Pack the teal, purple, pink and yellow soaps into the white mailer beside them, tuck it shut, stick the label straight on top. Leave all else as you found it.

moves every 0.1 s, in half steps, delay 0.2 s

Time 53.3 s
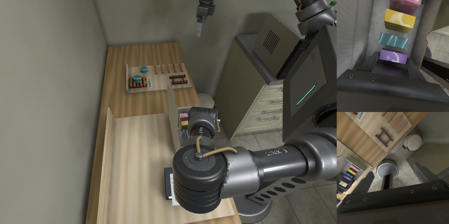C552 R541611470500600500540500592110e604535471 L528681350496596529599500514076e512589279

L503434571486510498500
L496450592484514499500
L492460601484516499500
L491454599488518499500
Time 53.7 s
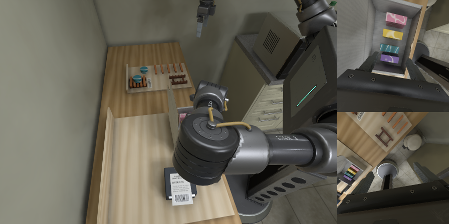C552 R542610469500600500540500592110e605535471 L528665359497597523600500510076e512573288

L495460577493514499500
L498474539
hold
L499500498501500502500
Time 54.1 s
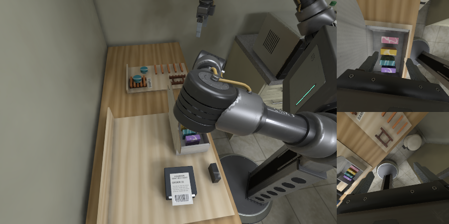C552 R542611470500600500540500592110e605535471 L527657377500599516600500500076e514566309

hold
hold
B500500501
B496500510
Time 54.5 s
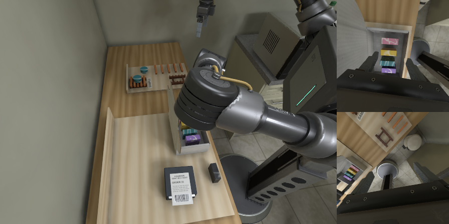C552 R541611469500600500540500592110e605535471 L527657377499599517600501499076e515565310

B489500526
R499498494 L502498495 B482499545
B477499559
R502494487 L503496489 B474498567
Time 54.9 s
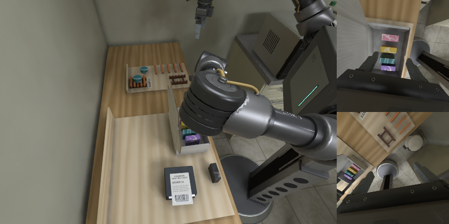C552 R539611467500600499537500593110e603535469 L528657374499599516600501502076e518565306

B473498567
B475499562
B480499547
B487499533
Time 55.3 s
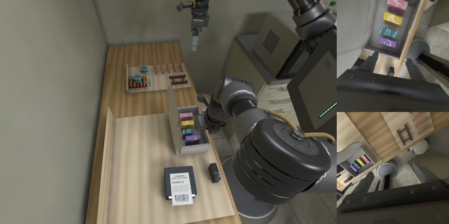C552 R529610436500600500517500598110e591535455 L537657343495599516597501523076e538565279

B494500515
R497502506 L496502505
hold
hold
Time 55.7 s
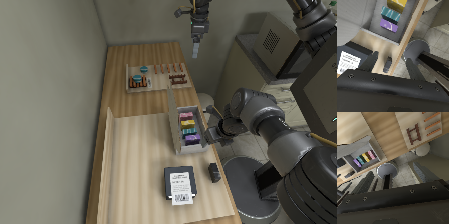C552 R528610426500600500510500600110e586535447 L543657333494599516595501530076e551565266

hold
hold
hold
hold
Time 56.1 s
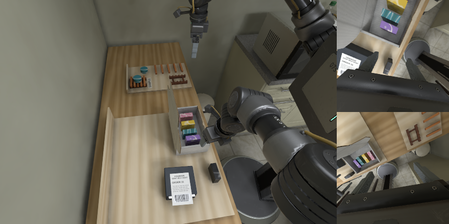C552 R527611427500600500510500600110e587535448 L542657334494599515595501530076e551565267

R498502501
hold
hold
R498504492499464503500 L467470488493504495486
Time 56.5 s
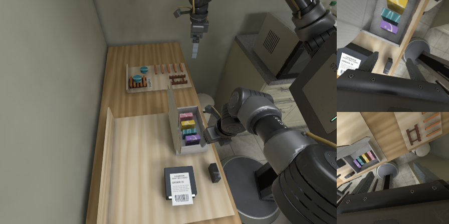C552 R527611427500600500510500600110e587535447 L542657334494599515595501530076e551565267

R493512483498430505500 L431442480485510490460
R489516479497408508500 L407420477485514488500
R490518481497406508494 L407422478486514491460
R488518481498404510500e498508510 L401428484489514497469
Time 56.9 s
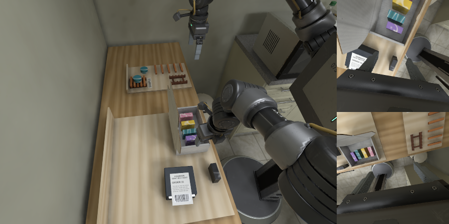C552 R526612425498600499481500598110e587535448 L534650331499599510596499526068e552562268

R490518481500404509489e495512507 L398442490492516502500
R490518481503406510500e489518510 L417476496496514505500
R488518481505406509489e489516506 L441504499498510505500
R487520480505404509500e488520506 L470516500
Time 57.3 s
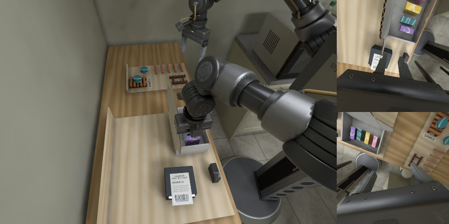C552 R524615421494600496426498568094e587536449 L515637329502600504599498516030e554554279

R487520480505404509490e489516501 L488508499499502503500
R488520481506404508500e487514498 L499502498
R487518484507406510490e486514494
R483516484507406510500
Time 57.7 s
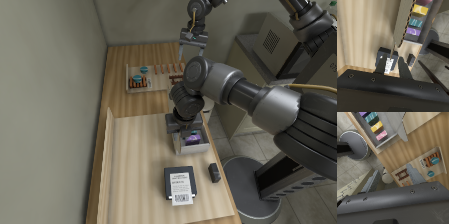C552 R521620417491599494401492510073e584539450 L509639329500600504599499513030e553555284

R480520483507404510489e483516489
R477518483508404507500e484512482
R476518481508404507490e482512478
R476514481511406508500e479516477
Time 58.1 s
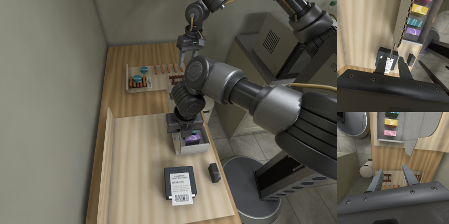C552 R519623415489599493411487456052e582542448 L510639329500600503599500513030e553555284

R476514481511406508490e479516477
R475514482510404506500e476520472
R474516484510404506500e480516470
R473514483510404506500e479520468
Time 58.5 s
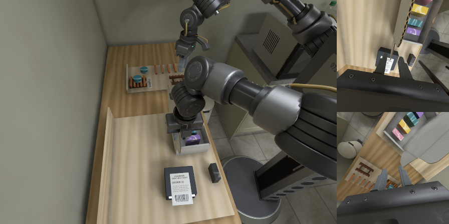C552 R514626411490599493462489408032e578545444 L509639329500600503599500513030e553555284

R473514483509404504500e476520463
R473514483509404504500e476520458
R475514482509404504497e478518457
R476516483508404503500e477526456
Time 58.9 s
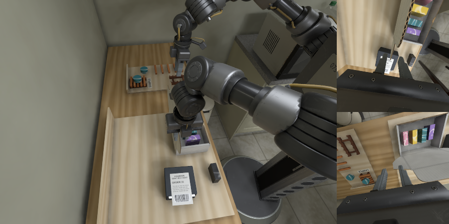C552 R508629408491599493525495403032e573548437 L509639329500600503599500513030e553555284

R476516483508404503500e473530453
R476522485509404500500e477530447
R477522487507404501500e478528446
R483526489506406499500e480530445
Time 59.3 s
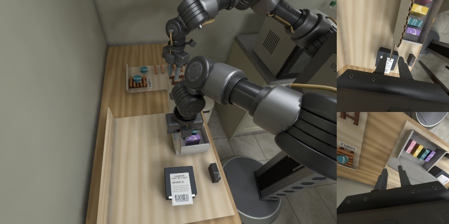C552 R503632404494600494578501438029e569553429 L509639329500600503599500513030e553555284

R485526490505408497500e484536452
R492524493505424497500e488528459
R496518497504444498500e492518477
R500510500502470499500
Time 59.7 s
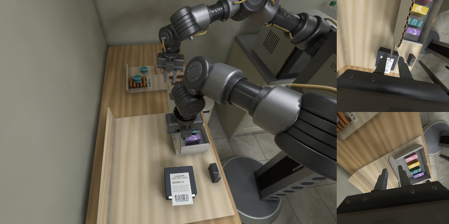C552 R500637402499600496600501494029e565559418 L509639329500600503599500513030e553555284

R501502502500488500500
hold
hold
hold
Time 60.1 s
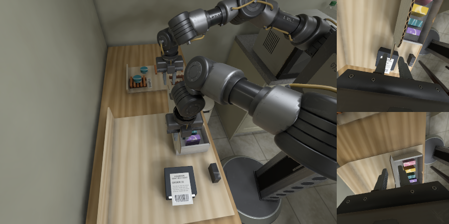C552 R500639402500600497599500513029e564561415 L509639329500600503599500513030e553555284

R498524496500500500497 L497522499500500500495
R495546494500500500491 L497546499500498500490
R495558494 L497558499
R495548496 L496548502
R499530498 L498528501
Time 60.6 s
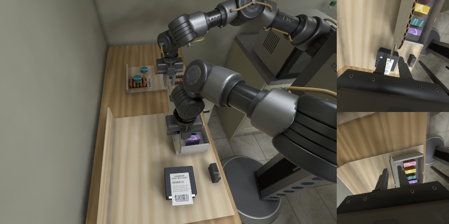C552 R500641402500600497599500513026e563564415 L509641329500600503599500513030e552557284

L503510501
hold
R503498501500498500480 L503498501500500500480
hold
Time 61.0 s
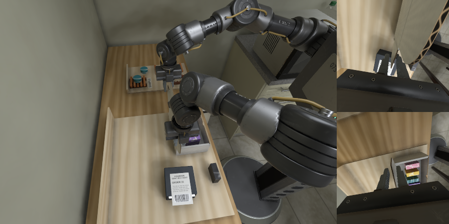C552 R499650401500600496599500513020e562568415 L509650329500600503599500514020e551561284

R498500501500500500500
hold
hold
hold
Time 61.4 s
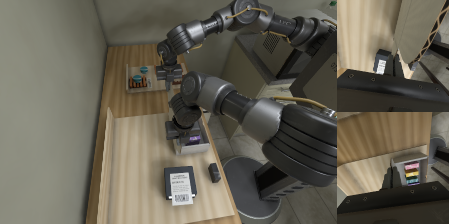C552 R499649401500600496599500514002e562567415 L509649329500600503599500514002e551561284

R508500503500514500500 L503500501501490502500
R513500504500530500500 L504500503501478502500
R518500504500540500500 L505500504501470502500
R518500504500542500500 L505500506500470500500
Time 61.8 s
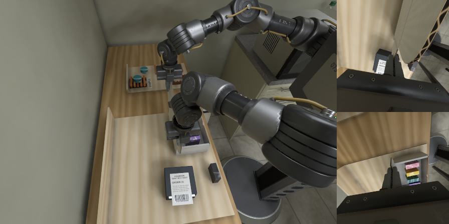C552 R499649401500600497600500508002e562567416 L509649329499600503598500518002e551561284

R519500501500542500500 L504500507501470502500
R521500501500542500500 L505500506501468502500
R520500499498540501500 L504500507501468502500
R520500499498540501500 L504500507501468502500
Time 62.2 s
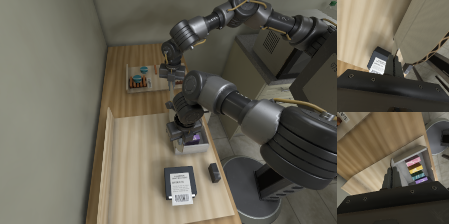C552 R503649402498600497598501481002e563566423 L510649330498600503593501537002e550562283

R519500497498540501500 L504500507501470502500
R521500496498542501500 L505500509501470502500
R520500494498542501500 L505500509501470502500
R519500492498540501500 L505500509502468504500
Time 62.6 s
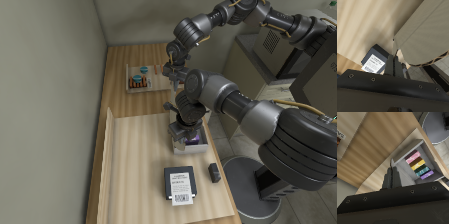C552 R506649402496600497589502455002e564566429 L511650331497600503583501555002e550564283

R519502492498540501500e508494519 L503500510502468504500
R518502491497540504500 L503502510502468504500e501500502
R518502491497540504500 L504502512502470504500e504490507
R518502491497540504500 L504502512502470504500e505486509
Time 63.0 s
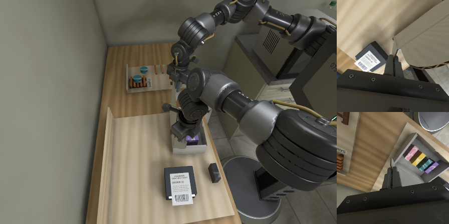C552 R509650401495600498576503435002e565566433 L512650333495600502572502569002e550565283

R515502490496540502500e503498510 L504502512502470504500
R515502490496542502500e505488506 L502502512502470504500
R514502488497540504500 L504502512502470504500
R514502488497540504500 L504502512505470504500
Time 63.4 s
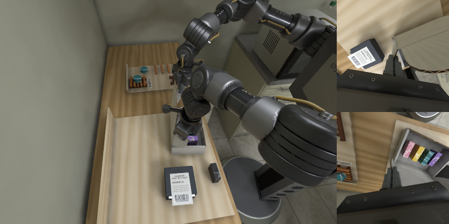C552 R513650399491600498553503415002e566566437 L512650335491600502555503584002e550563284

R513502486497540504500 L502502512505470504500
R513502486497540504500e500498500 L500502513505470504500
R510502485496540505500e502488495 L500502513503470505500
R510502485496540505500e501492497 L500502513505470504500e502498508
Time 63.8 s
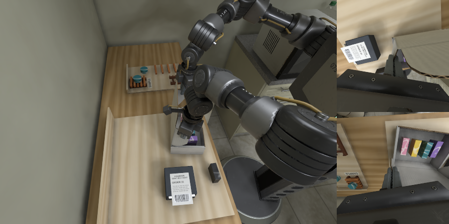C552 R515650397488599500528503404002e566565438 L513650337489599502537503593002e550564285

R510502485496540505500 L502502512505470506500e503490510
R510504485497540506500 L502502512505472506500e504490507
R513506486498532513500 L506506512506476512500
R519510488499524519500 L513510507506482520500
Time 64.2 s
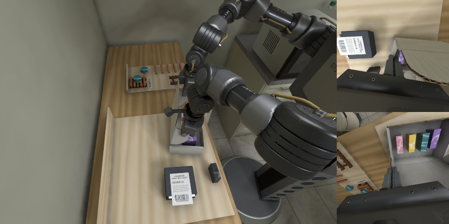C552 R517651394485599501501501400002e566564438 L513651340485599502517501598002e550564287

R525516491500514527500 L522516502506490529500
R530522493502506535500 L527522500505496536500
R531526495504500538500 L530526498504500538500
R532528497504498538500 L532528497504500538500
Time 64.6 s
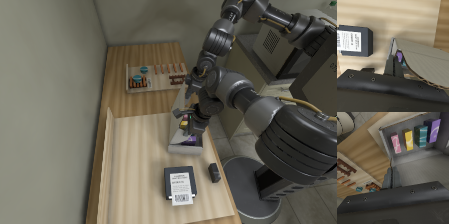C552 R521653392470595503486499401002e567566440 L516653341470596503506499600002e550564285

R528530497504498538500 L530530498504500538500
R526532498504500538500e484512456 L527532500503500541500
R523534497504500538500e480504427 L524534499503502541500e500516574
R521532498505500536500e478502406 L522534500503502537500e508510593
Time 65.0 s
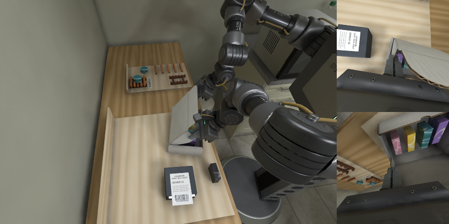C552 R526658392445584505487498401002e566569441 L521658340446584505506498600002e549567286

R514522497503498523500e484504427 L515522499503502523500e510506571
Re494504467 L507510501
hold
hold
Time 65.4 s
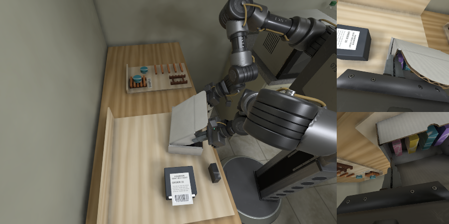C552 R530664391429570507488497401002e562571426 L525663340429570507507497600002e550570301

R497500499500500500516
hold
hold
R497500499502500499500
hold
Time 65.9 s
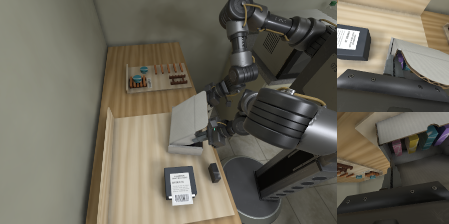C552 R530664391429570507488497401010e562571426 L525663340429570507507497600002e550570302

hold
R504498503
R512488501
R524476499e507460469
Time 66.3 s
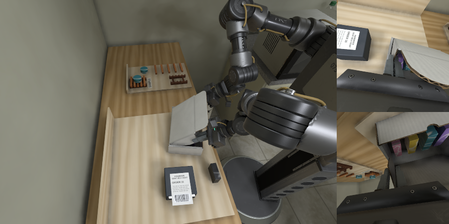C552 R530664391430571507488498401018e562571426 L525663340429570507507497600002e550569302

R532466497e513440451
R535464498497500499500e515442463
R529472503475504495500e516478561
R521482509450508490500e527518669
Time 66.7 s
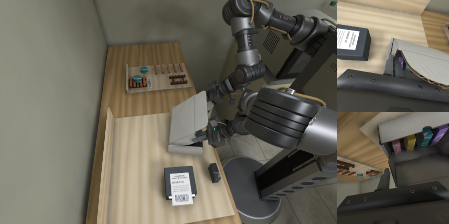C552 R534659391429571507488497401018e563565421 L525663340429570507507498600002e550569302

R516484517434510487500
R515478515431508484503
R515470508430506483500
R514468502432506482500
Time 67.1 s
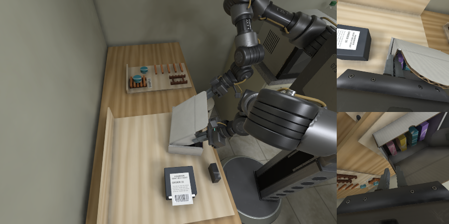C552 R539655392434574487482468407018e568564443 L525663340429571507507497600002e550569302

R513470500433504479500
R512474501431502475500
R505482506432500474500e604572595
R500490509434498473503e588562569
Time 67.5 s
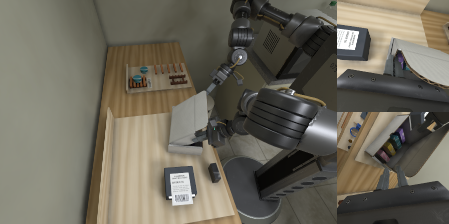C552 R542650392443570457471434430021e587580479 L525663340429571507507498600002e550570301

R494496510438496472500
R489498508440492471500
R484492508440490471500
R483486507441488470500
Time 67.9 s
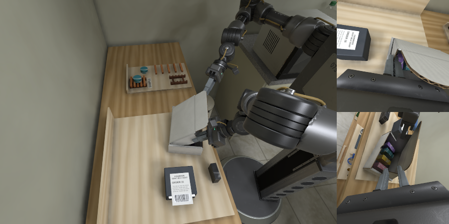C552 R542648394456555430458418462024e604592493 L525664340429571507507498600002e550570302

R486480503443486469500
R487476500446482470500
R489476492447480471500
R492476489448478471500
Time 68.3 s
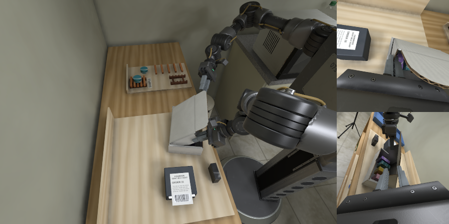C552 R539646395469534411444418487024e608600495 L525663340430571507507498600002e550569302

R497482486457480475500
R500488487468484483500
hold
R500498496494496497500
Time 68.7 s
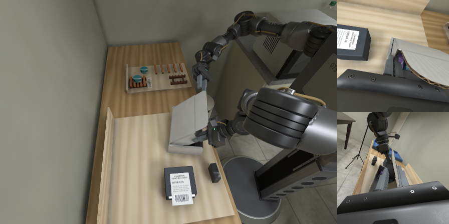C552 R537641393488505401429430505024e604610491 L525663340430571507507498600002e550569302

hold
hold
hold
R498498479499500498497e486498491
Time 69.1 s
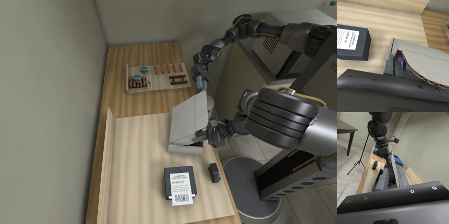C552 R537641393491500400427432507024e602614489 L525663340430571507507498600002e550569301

R494498463499500498494
R493498456
R494500467
R499500480
hold
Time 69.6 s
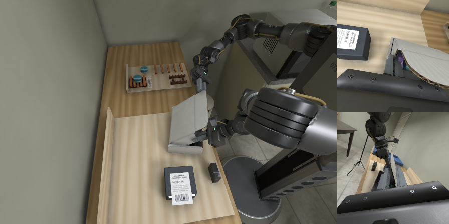C552 R536640387491500400427432507018e599614487 L525663340430571507507498600002e550569302

hold
R498500501500500500482
hold
hold
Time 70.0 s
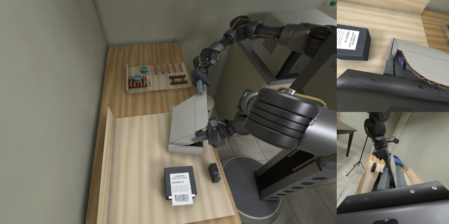C552 R536640385491500400427432507018e598615486 L525663340430571507507498600002e550569301

hold
hold
R500498500500500500500
hold
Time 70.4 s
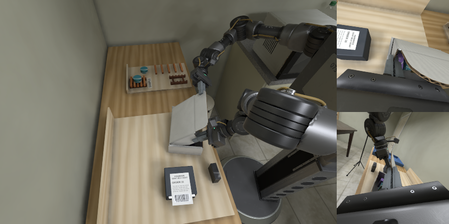C552 R536641385491500400426433507002e598615486 L525663340430571507507498600002e550569301

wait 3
R500496500
hold
hold
L500502500500500500516
hold
hold
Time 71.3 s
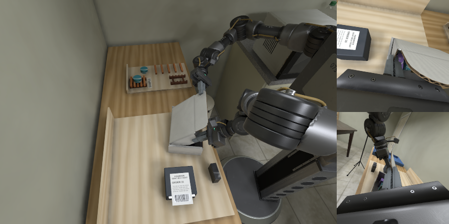C552 R536640385491500400426433507002e598614486 L525663340430571507507498600002e550569301

hold
hold
hold
L507492501e506488511
L520482499e517464527
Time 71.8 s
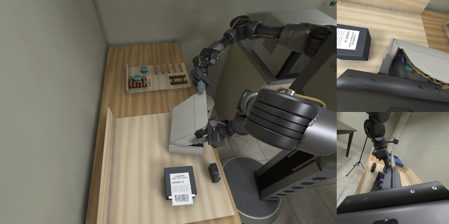C552 R536640385490500400427433507002e598614486 L525664340430571507507498600018e550570301

L530470498e523450535
L534466496e524452533
L525472478
L508484446
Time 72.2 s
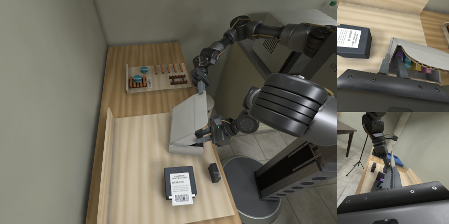C552 R536640385490500400427432507002e598614486 L529660340430571507507497600018e553564305

R506506499502500512500 L496488414
R512516498505500536500 L490482395
R521524496506500555500 L500464419495510494504
R521530496507500564500 L519440467482530482500
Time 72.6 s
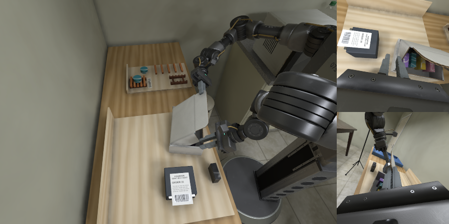C552 R536640385491500400428431507002e598614486 L530657331430571507507498600018e553559300

R519532497506500567500 L539422518473550474531e538424392
R515532499507500569500 L551418550470562468500e546422424
R513532500506500567500 L544428563471566470540
R511532499506502567500 L522438568474568473500
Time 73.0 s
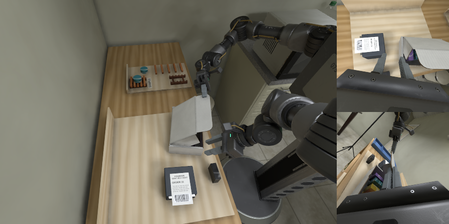C552 R541646384491500400465407503002e599615486 L535645323441580512529507595043e556550277

R507534501506502567500e493502495 L498458573476570476538
R504532500506502567500 L477482582479572477500
R500532500507500566500 L469500591483576480513
R498532501507500566500 L468508598486578482500e477526559
